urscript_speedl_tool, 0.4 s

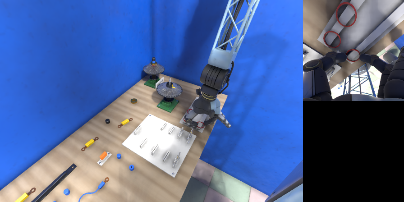R 233 587 490, 0 100 0, 99 0 11, 33, tips 0 -30 158, 30 125 157, 0 27 160, -30 125 157. Camera 597, -1 66 75, 100 1 0

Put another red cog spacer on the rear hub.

speedl(in_tool([0.001, 0.001, -0.039, 0.00, 0.00, -0.01]), a=5)
rq_move(225)
set_thumb([0.000, -0.002, -0.002])
set_index([0.000, -0.021, 0.017])
set_middle([0.000, -0.003, -0.005])
set_ring([0.000, -0.023, 0.019])
